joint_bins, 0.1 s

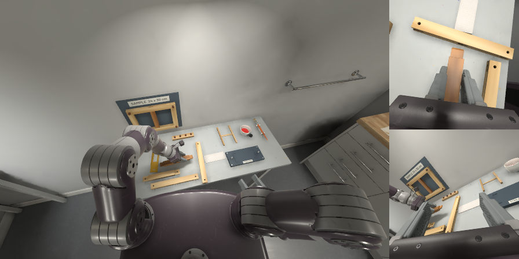R joints 103 41 84 68 -124 -78 -167, 225 -286 206, 92 38 -7, 32 -86 -41, 94. L joints -5 38 75 52 83 31 29, 423 43 86, 12 -52 -85, -98 -22 -1, 29. Torso joints 931. Base. Camera 15 -6 938, 59 -3 -80, -6 -100 0

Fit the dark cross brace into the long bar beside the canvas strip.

128 122 129 133 128 128 128 255 125 138 117 132 129 130 124 0 124 128 128 128
